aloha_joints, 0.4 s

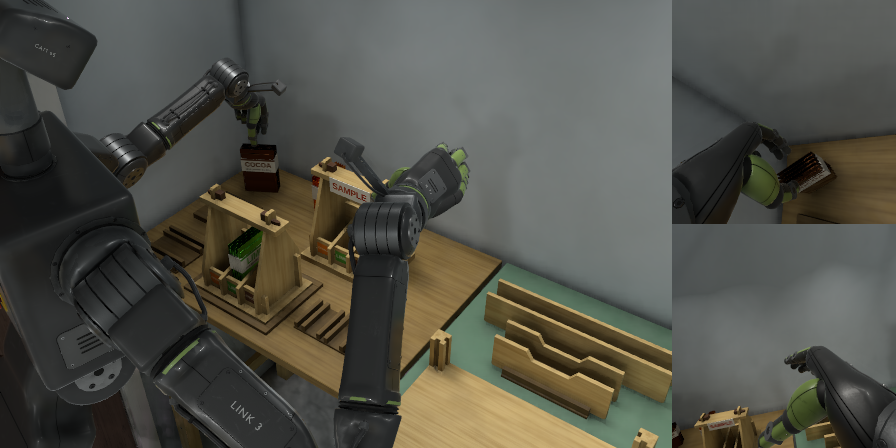R joints 24 58 1 129 -114 53 -116, 474 -209 446, 36 76 -55, 92 -18 35, 96, tips 15 -12 123, 21 106 124, 4 106 125, -13 107 122, -28 104 102. L joints 43 30 -8 66 6 -78 36, 610 478 154, -1 0 -100, -72 -69 0, 39, tips 15 -20 124, 24 -73 125, 7 -73 125, -10 -40 66, -21 -39 59. Torso joints 469. Base. Camera -126 -867 1027, 46 65 -60, 80 -60 -4
[0.746, 0.525, -0.135, 1.146, 0.109, -1.366, 0.635, 0.40, 0.015, -0.020, 0.124, 0.024, -0.073, 0.125, 0.007, -0.073, 0.125, -0.010, -0.040, 0.066, -0.021, -0.039, 0.059, 0.426, 1.013, 0.010, 2.252, -1.982, 0.932, -2.033, 1.00, 0.015, -0.012, 0.123, 0.021, 0.106, 0.124, 0.004, 0.106, 0.125, -0.013, 0.107, 0.122, -0.028, 0.104, 0.102, 0.469, 0.000, 0.000, 0.000]

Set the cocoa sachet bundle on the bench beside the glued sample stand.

[0.728, 0.515, -0.136, 1.096, 0.100, -1.301, 0.642, 0.45, 0.015, -0.018, 0.124, 0.024, -0.076, 0.125, 0.007, -0.076, 0.125, -0.010, -0.040, 0.066, -0.021, -0.040, 0.059, 0.426, 1.013, 0.010, 2.252, -1.981, 0.932, -2.033, 1.00, 0.015, -0.012, 0.123, 0.021, 0.106, 0.124, 0.004, 0.106, 0.125, -0.013, 0.107, 0.122, -0.028, 0.104, 0.102, 0.469, 0.000, 0.000, 0.000]
